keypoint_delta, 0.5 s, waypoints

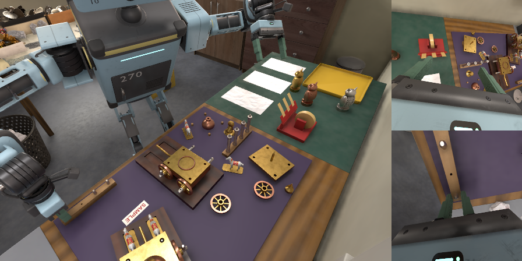R -404 591 267, 0 100 -1, 77 0 -64, 21. L 264 352 731, 18 75 -64, -87 -18 -46, 110. Base. Camera 1399, -2 70 71, 100 3 0

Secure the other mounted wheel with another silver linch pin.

R500494499516499487484499514 B500500500
